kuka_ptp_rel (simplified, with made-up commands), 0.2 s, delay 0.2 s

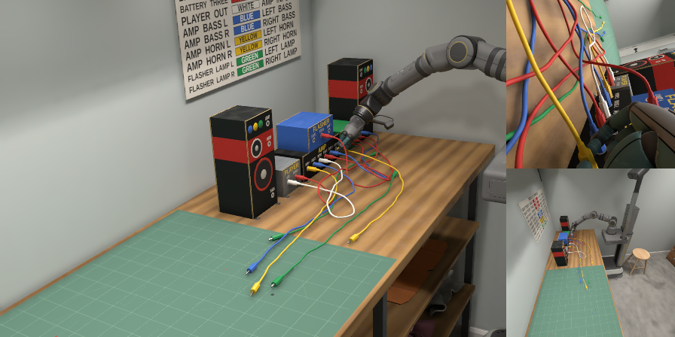R joints 23 69 13 57 -130 -58 35, 639 -13 30, 45 15 -88, -1 99 17, 2, tips 15 28 90, 16 48 91, 6 38 53. Torso joints 547. Base. Camera -145 1584 664, 54 -77 -35, -83 -55 -7

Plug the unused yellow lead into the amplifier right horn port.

PTP_REL {A1 -0.39, A2 1.09, A3 -0.30, A4 -2.15, A5 -0.21, A6 -0.70, A7 0.84}
GRIP(0.0)
